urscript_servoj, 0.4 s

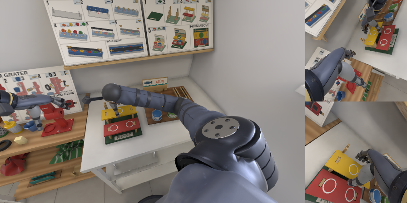R joints 46 38 -46 112 24 -105 71, 550 -225 117, -1 -1 -100, 88 -48 0, 82, tips 15 -1 124, 21 95 125, 4 95 125, -12 95 122, -27 93 108. L joints 80 23 -68 78 88 -70 -18, 607 17 213, 0 0 -100, -37 93 0, 96, tips 15 12 123, 21 -106 124, 4 -106 125, -13 -107 122, -28 -104 102. Torso joints 736. Base. Head -45 44. Camera 108 -58 592, 51 -51 -70, -71 -71 0
servoj([0.8039, 0.6582, -0.8000, 1.9626, 0.4160, -1.8368, 1.2334]) # right
rq_move(38) # right
set_thumb([0.015, -0.001, 0.124]) # right
set_index([0.021, 0.095, 0.125]) # right
set_middle([0.004, 0.095, 0.125]) # right
set_ring([-0.012, 0.095, 0.122]) # right
set_little([-0.027, 0.093, 0.108]) # right
servoj([1.3949, 0.4069, -1.1828, 1.3541, 1.5292, -1.2248, -0.3115]) # left
rq_move(0) # left
set_thumb([0.015, 0.012, 0.123]) # left
set_index([0.021, -0.106, 0.124]) # left
set_middle([0.004, -0.106, 0.125]) # left
set_ring([-0.013, -0.107, 0.122]) # left
set_little([-0.028, -0.104, 0.102]) # left
set_torso([0.736])
set_base([0.000, 0.000, 0.0000])
set_head([-0.7871, 0.7691])

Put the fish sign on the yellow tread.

servoj([0.8155, 0.6546, -0.7938, 1.9657, 0.4243, -1.8529, 1.2277]) # right
set_ring([-0.012, 0.096, 0.122]) # right
set_little([-0.027, 0.096, 0.106]) # right
set_base([0.000, 0.000, -0.0002])
